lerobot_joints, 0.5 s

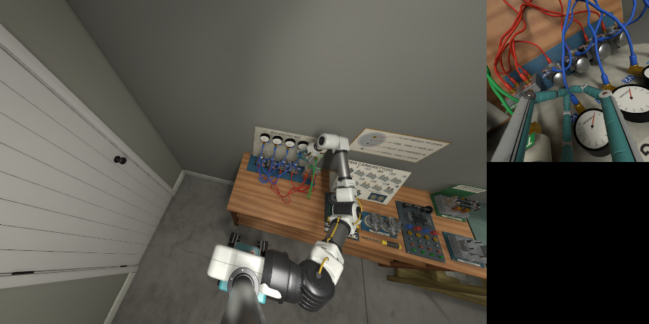R joints 62 33 -41 61 -118 88 164, 724 -220 233, 23 22 -95, 83 46 31, 1, tips 0 -5 199, 11 3 201, -4 0 200. Torso joints 534. Base. Camera 38 8 1183, 49 13 -86, 25 -97 0
{"j1.pos": 62.3, "j2.pos": 33.3, "j3.pos": -41.2, "j4.pos": 61.2, "j5.pos": -117.7, "j6.pos": 88.3, "j7.pos": 164.0, "grip.pos": 0, "thumb_x.pos": 0.0, "thumb_y.pos": -4.6, "thumb_z.pos": 199.2, "index_x.pos": 10.8, "index_y.pos": 3.0, "index_z.pos": 200.5, "middle_x.pos": -4.3, "middle_y.pos": 0.0, "middle_z.pos": 200.0, "t1.pos": 534.2, "forward.pos": 0.0, "left.pos": 0.0, "turn_left.pos": 0.0}

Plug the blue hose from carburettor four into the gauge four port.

{"j1.pos": 65.2, "j2.pos": 30.1, "j3.pos": -41.7, "j4.pos": 54.1, "j5.pos": -118.9, "j6.pos": 86.8, "j7.pos": 161.1, "grip.pos": 28, "thumb_x.pos": 0.0, "thumb_y.pos": 24.1, "thumb_z.pos": 186.2, "index_x.pos": -27.8, "index_y.pos": -15.7, "index_z.pos": 180.0, "middle_x.pos": 31.5, "middle_y.pos": -17.9, "middle_z.pos": 179.1, "t1.pos": 534.3, "forward.pos": 0.1, "left.pos": 0.0, "turn_left.pos": 0.0}
